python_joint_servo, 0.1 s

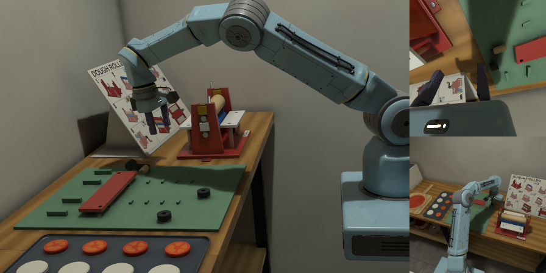R joints -17 49 -40 70 1 91 -38, 660 -31 112, -10 0 -100, 19 98 -2, 68. Torso joints 498. Base. Camera 189 1203 469, 25 -93 -29, -97 -23 -11
arm.servo_j([-0.299, 0.850, -0.698, 1.225, 0.022, 1.596, -0.669])
arm.gripper.move(0.068)
torso.move(0.498)
base.move(0.000, 0.000, 0.000)

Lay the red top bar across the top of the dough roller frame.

arm.servo_j([-0.296, 0.826, -0.571, 1.232, -0.028, 1.521, -0.934])
